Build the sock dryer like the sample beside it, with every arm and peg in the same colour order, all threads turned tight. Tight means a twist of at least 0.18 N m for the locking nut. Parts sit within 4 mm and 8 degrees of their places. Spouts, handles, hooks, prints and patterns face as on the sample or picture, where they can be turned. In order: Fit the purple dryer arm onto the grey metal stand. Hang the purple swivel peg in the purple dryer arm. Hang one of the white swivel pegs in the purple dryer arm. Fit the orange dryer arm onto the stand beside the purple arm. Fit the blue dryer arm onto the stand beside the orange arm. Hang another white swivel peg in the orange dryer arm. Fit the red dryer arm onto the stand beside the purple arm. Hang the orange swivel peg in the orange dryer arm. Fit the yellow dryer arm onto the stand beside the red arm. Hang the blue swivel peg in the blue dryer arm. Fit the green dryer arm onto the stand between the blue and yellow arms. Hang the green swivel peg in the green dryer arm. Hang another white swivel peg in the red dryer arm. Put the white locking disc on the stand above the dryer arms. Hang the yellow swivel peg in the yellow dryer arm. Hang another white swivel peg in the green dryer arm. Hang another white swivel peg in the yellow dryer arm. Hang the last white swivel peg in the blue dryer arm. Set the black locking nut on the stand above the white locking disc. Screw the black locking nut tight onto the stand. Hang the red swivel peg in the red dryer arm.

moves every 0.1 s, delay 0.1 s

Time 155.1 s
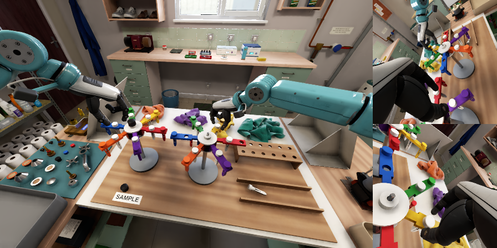C541 R533591359498600500438499578019t515523624i515571626m507543571e598536287 L447563331500600500409500458018t515476624i515430625m506457574e377542277 E508541

R502482498m499500502
R509477490500499500500
R518476480500498500500m500501501e523485483
R527477471500497500500
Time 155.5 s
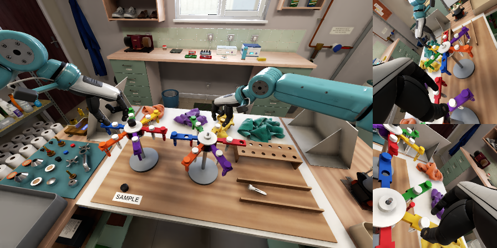C541 R535584357498600500437499578018t515523624i515570626m506543574e601533286 L447563331500600500409500458018t515476624i515430625m506457574e377542277 E508541

R532479466500497500500
R534481464500496500500
R535482463499496499500
R535482463499496499500
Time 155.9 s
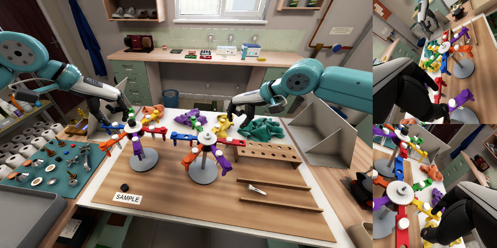C541 R547576344498600501434498575019t515523624i515570626m506544574e615530274 L447563331500600500409500458018t515476624i515430625m506457574e377542277 E508541

R536483463499496499500
R537483464500496500500
R538485465499496500500e521500458 Le500499500
R539487466499495499500
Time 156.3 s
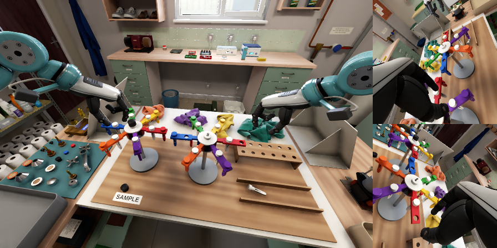C541 R563568328499600501430498571019t515523624i515570626m506544574e627530257 L447563331500600500409500458018t515476624i515430625m506457574e377542277 E508541

R537489468499495499500
R531492474499496499500
R523495482499496499500
R512498491
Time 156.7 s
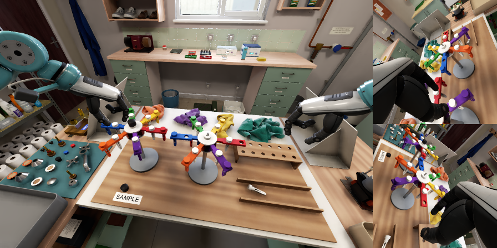C541 R578563315500600501425499567018t515523624i515570626m506544574e633531241 L447563331500600500409500458018t515476624i515430625m506457574e376541277 E508541

hold
hold
hold
R501507501501504500500t500505500i500495500
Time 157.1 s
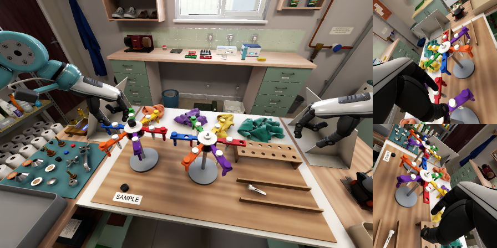C541 R581563312500600500424500565018t515523624i515570626m506544574e634532238 L447563331500600500409500458018t515476624i515430625m506457574e377541277 E508541

R502514502501508500500t500505499i500495499m500500499
R504523502501512500500t500502500i500497500m499500500
R504529502501516499500t500501500i500498500
R504534503501518499500t501504499i501495499m500500498
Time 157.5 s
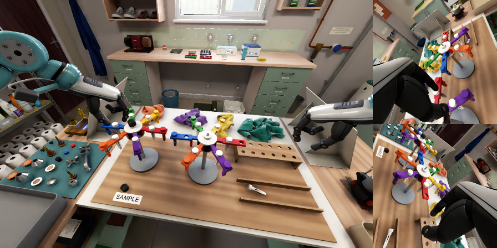C541 R582568313500600501431500573012t515527624i515566625m506544574e635533236 L447563331500600500409500458018t515476624i515430625m506457574e377541277 E508541

R503536504502518500500t501500500i500499500m500500501
R502539504502518500500t500503499i500496499m501500500
R500542503502518500500t500499501i499502501m500500501
R498545503503517500500t500501500i500498500
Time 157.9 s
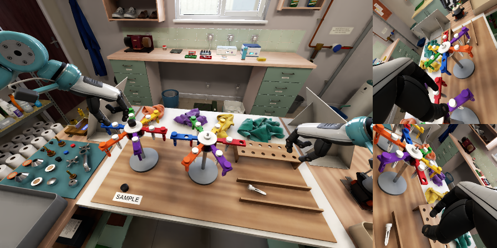C541 R583584315502600502453499588009t516529624i516563625m506544574e635537233 L447563331500600500409500458018t515476624i515430625m506457574e377541277 E508541

R496547503503517500500t500499500i500502500
R495547503503518500500e497511515
R495546502503518500500t500499500e495513519
R496542502503518500500e494516520
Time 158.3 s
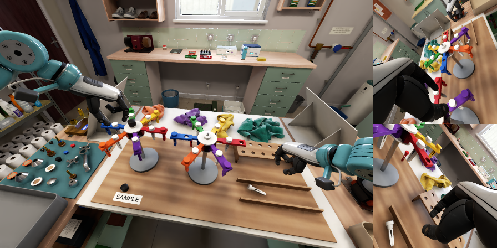C541 R582604316502600505477496597010t515529624i516564625m506544574e635542236 L447563331500600500409500458018t515476624i515430625m506457574e376541277 E508541

R496539501503519500500
R496535501503519501500
R496533500503518501500
R496532499502518501500
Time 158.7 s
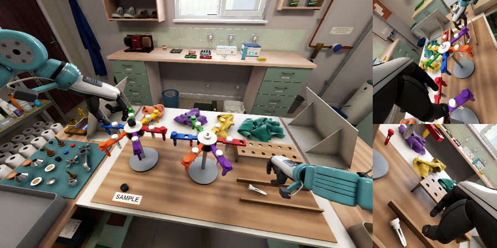C541 R580620316504600508504492600010t515529624i516565625m506544574e632549245 L447563331500600500409500458018t515476624i515430625m506457574e377541277 E508541

R496531499502518501500
R497530500502517501500
R498529500502515501500e486521515
R499526500502512500500e489516512
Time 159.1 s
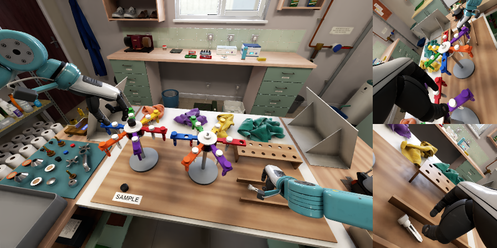C541 R578634316504599510529489595010t515529624i516565625m506544574e627560252 L447563331500600500409500458018t515476624i515430625m506457574e377541277 E508541

R499522500501508500500
R499513499
R500504500
hold
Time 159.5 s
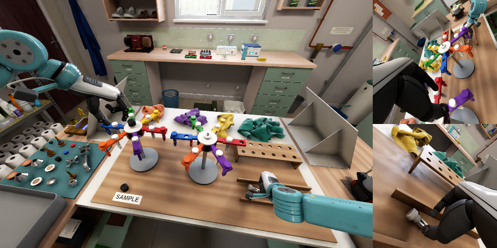C541 R578643316505599511541488590010t515529624i516565625m506544574e623566255 L447563331500600500409500458018t515476624i515430625m506457574e377541277 E508541

R500500500
hold
R500502500498500501500
R501504501497500502500
R501505502496501503500
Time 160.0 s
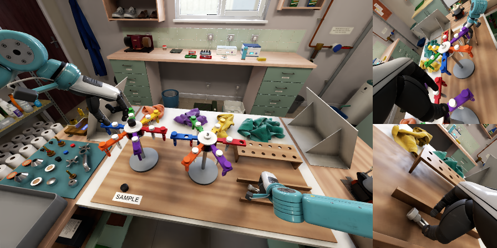C541 R578643316505599510541489591010t515529624i516565625m506544574e623566256 L447563331500600500409500458018t515476624i515430625m506457574e377541277 E508541

R500505502495501503500
R500506502496500502500
R500507502497500502500
R501509501498500501500
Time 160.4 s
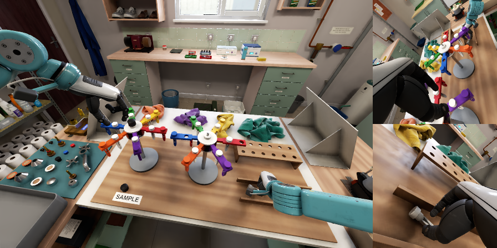C541 R578646316501600504542496591010t515529624i516565625m506544574e622565256 L447563331500600500409500458018t515476624i515430625m506457574e377541277 E508541

R501510501
R501507500
Ri499502501
hold
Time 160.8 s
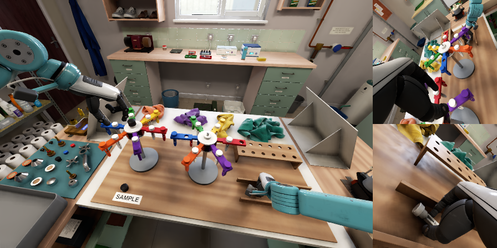C541 R578649317500600502542498591010t515529624i516563625m506544574e622567257 L447563331500600500409500458018t515476624i515430625m506457574e377541277 E508541

Rt500502501i499500501
Rt500504500i500495500
Rt500504500i501494500
Rt500505500i501493500
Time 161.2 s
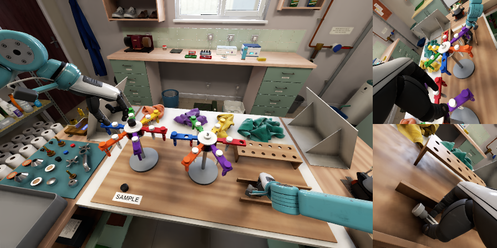C541 R578649317500600502542498591007t515531624i515561626m506544574e621567257 L447563331500600500409500458018t515476624i515430625m506457574e377541277 E508541

Rt500504500i501494500
Rt500504500i501493499
Rt500502499i501495498
Rt500506498i501492497m500500498
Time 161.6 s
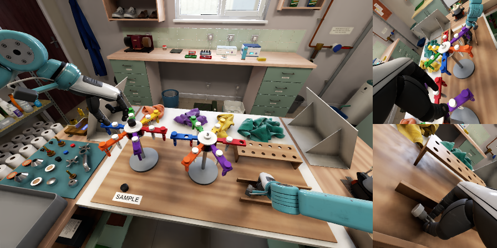C541 R578649317500600502542498591002t515533625i516556626m506544574e622567257 L447563331500600500409500458018t515476624i515430625m506457574e377541277 E508541

Rt501511496i502490496m500500497
Rm500500497
Rt501511497i501489497m500500497
Ri501489496m500500497
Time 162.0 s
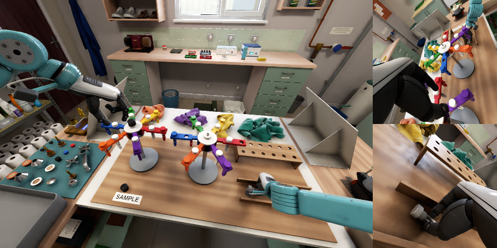C541 R578649317500600502542498591001t515534624i517556626m506544571e621567257 L447563331500600500409500458018t515476624i515430625m506457574e377541277 E508541

Rm500500497
hold
Rm500500497
R500499500
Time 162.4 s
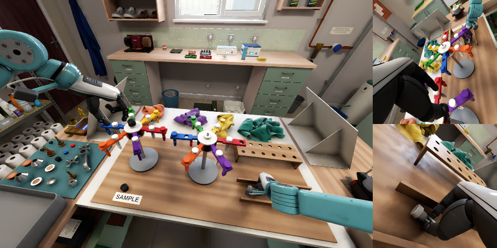C541 R578649317500600502542498591001t515534624i516555626m506544568e621567257 L447563331500600500409500458018t515476624i515430625m506457574e376541277 E508541

R500493500m500500497
R500486500
R500479499m500501498
R499476499e506486499
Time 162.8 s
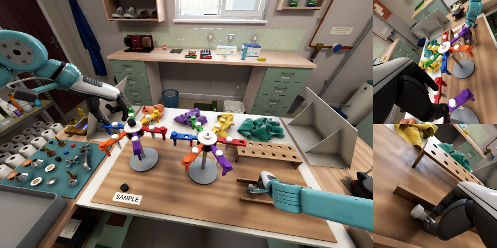C541 R578645317500600502542498591001t515534624i516555626m506544565e622565256 L447563331500600500409500458018t515476624i515430625m506457574e377541277 E508541

R500478500
R500484501
R500492501
hold
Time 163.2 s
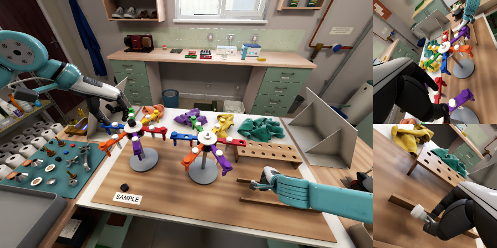C541 R578637317500600502542498591001t515534624i516555626m506545564e624561256 L447563331500600500409500458018t515476624i515430625m506457574e377541277 E508541

hold
hold
R500489500499499501500
R499478501498497502500
R498471502496492504500
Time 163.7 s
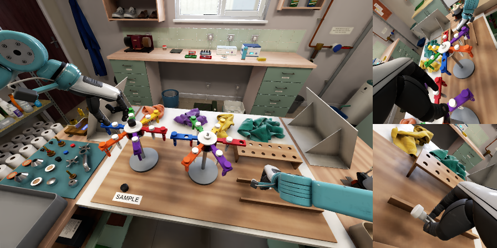C541 R578634317499600501541499591001t515534624i516555626m506545564e625560255 L447563331500600500409500458018t515476624i515430625m506457574e376541277 E508541

R496469503494488507500
R494467504493486509500
R492467505492485510500
R490466505493485510500
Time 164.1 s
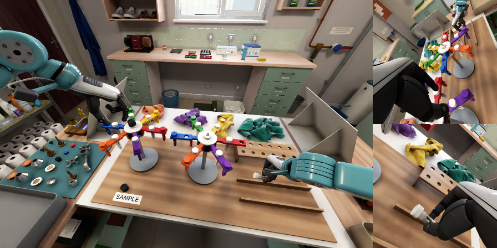C541 R576621318490599491524511596001t515534624i516555626m506545564e629552252 L447563331500600500409500458018t515476624i515430625m506457574e376541277 E508541

R489466505494486511500e502481500
R487464505494486511500
R484463506494486512500t503511497i502490497m500500499
R480461506495486512500
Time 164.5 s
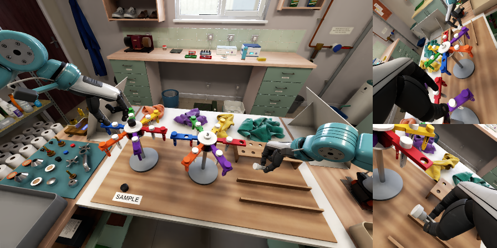C541 R570605320477595479501522598001t515534624i516555626m506545564e630544251 L447563331500600500409500458018t515476624i515430625m506457574e376541277 E508541

R478459506495486513500
R476458507495486513500
R475459508496487513500
R474459509496487514500
